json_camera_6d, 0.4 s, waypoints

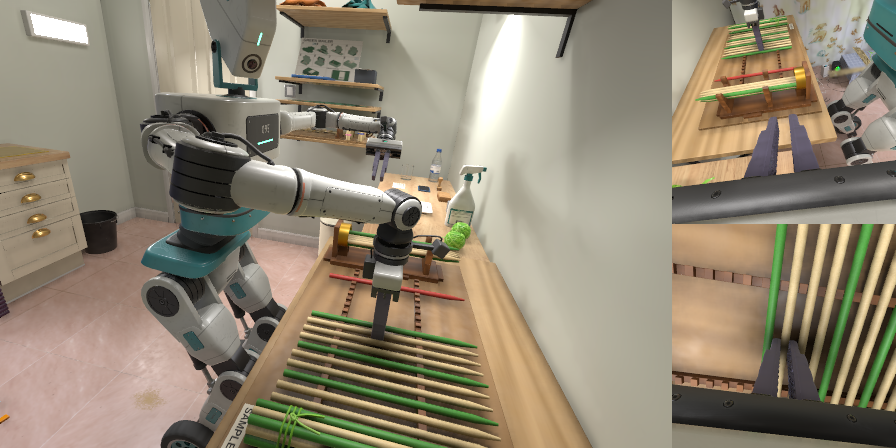R 85 214 636, -8 92 37, -21 35 -91, 11. L 145 -165 1100, -23 82 -53, -97 -16 18, 16. Base. Camera 467, 8 -92 -38
{"right": {"position": [0.085, 0.214, 0.636], "rotation": [0.974, 0.155, -0.166, -0.211, 0.350, -0.913], "gripper": 0.011}, "left": {"position": [0.145, -0.165, 1.100], "rotation": [-0.062, -0.552, -0.832, -0.971, -0.160, 0.178], "gripper": 0.016}, "base": [0.000, 0.000, 0.000]}

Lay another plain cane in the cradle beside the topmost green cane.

{"right": {"position": [0.097, 0.171, 0.641], "rotation": [0.974, 0.158, -0.165, -0.213, 0.365, -0.906], "gripper": 0.008}, "left": {"position": [0.145, -0.165, 1.100], "rotation": [-0.062, -0.552, -0.832, -0.971, -0.160, 0.178], "gripper": 0.016}, "base": [0.000, 0.000, 0.000]}
